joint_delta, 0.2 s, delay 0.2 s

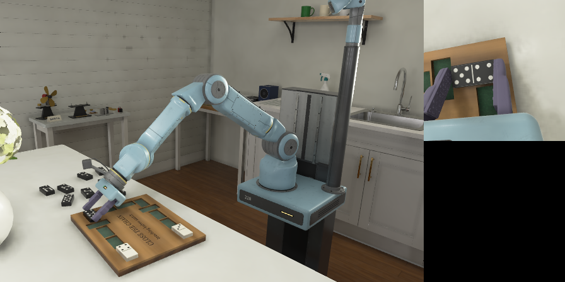R joints 14 50 7 81 38 -4 135, 803 -131 34, 77 -11 -63, -11 -99 4, 55. Torso joints 517. Base. Camera 1201 719 488, -69 -67 -27, -70 72 3

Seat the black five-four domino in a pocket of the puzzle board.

R477470471563551444535490
